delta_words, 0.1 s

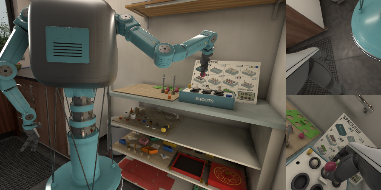R 378 66 937, -1 100 0, 49 0 87, 15, tips 15 26 125, 15 69 125, 6 43 67. L -677 563 812, -12 83 -55, 8 -54 -84, 96, tips 15 12 123, 21 -106 124, 4 -106 125. Base. Camera 1007, 1 23 97, 100 -4 0

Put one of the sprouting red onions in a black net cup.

R right 16 down 2 near 20 cw 10 close 15t500505499i500495499m500500500 L right 0 B500500500
